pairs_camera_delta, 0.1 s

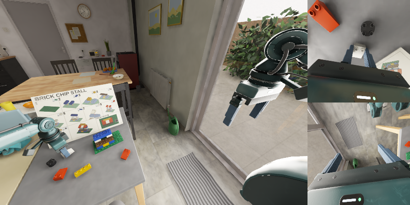R 291 50 339, 0 84 54, -95 16 -25, 110. L -473 269 548, 0 84 54, -85 -28 44, 31. Base. Camera 540, 0 -84 -54

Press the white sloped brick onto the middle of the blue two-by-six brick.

R: position x=+0 y=+0 z=+0 | L: position x=+0 y=+0 z=+0 grip=-12 | base forward=+0 left=+0 turn_left=+0.0
